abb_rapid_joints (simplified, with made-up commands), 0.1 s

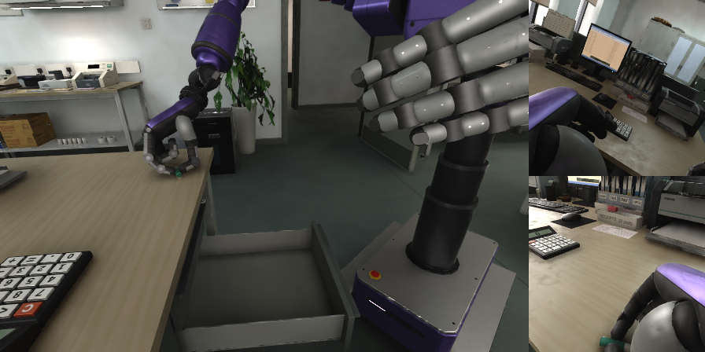R joints -63 130 21 92 139 8 20, 870 -513 814, 16 49 -86, 96 -28 3, 0, tips 30 62 195, 31 96 198, 12 76 116, -17 71 103, -38 71 94. L joints 30 14 -17 123 43 -72 61, 729 31 1095, 6 -87 -49, -100 -3 -7, 168, tips 26 18 216, 37 -182 218, 7 -183 219, -22 -184 213, -49 -181 180. Torso joints 453. Camera 1131 188 1141, -59 -68 -44, -75 66 -3
T_ROB_R: MoveAbsJ [-62.7,130.2,20.7,91.8,139.0,8.0,19.7], v10, fine, tool0;
T_ROB_R: g_MoveTo 0.0;
T_ROB_R: Set_thumb [30.0,61.9,195.4];
T_ROB_R: Set_index [31.4,96.0,198.1];
T_ROB_R: Set_middle [11.7,76.2,115.6];
T_ROB_R: Set_ring [-17.0,71.0,103.5];
T_ROB_R: Set_little [-37.5,71.4,93.5];
T_ROB_L: MoveAbsJ [29.9,14.4,-16.8,123.4,43.0,-72.2,61.3], v10, fine, tool0;
T_ROB_L: g_MoveTo 168.0;
T_ROB_L: Set_thumb [26.2,18.5,216.2];
T_ROB_L: Set_index [36.9,-182.3,218.3];
T_ROB_L: Set_middle [7.0,-182.9,219.3];
T_ROB_L: Set_ring [-21.9,-183.9,212.8];
T_ROB_L: Set_little [-49.1,-180.7,180.0];
Set_torso [452.9];

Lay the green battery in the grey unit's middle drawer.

T_ROB_R: MoveAbsJ [-62.0,130.3,20.2,92.2,139.0,8.0,19.7], v30, fine, tool0;
T_ROB_R: Set_thumb [30.0,65.7,194.4];
T_ROB_R: Set_index [32.2,93.1,196.9];
T_ROB_R: Set_middle [11.7,78.2,112.6];
T_ROB_R: Set_ring [-18.0,73.0,100.5];
T_ROB_R: Set_little [-36.9,71.6,92.2];
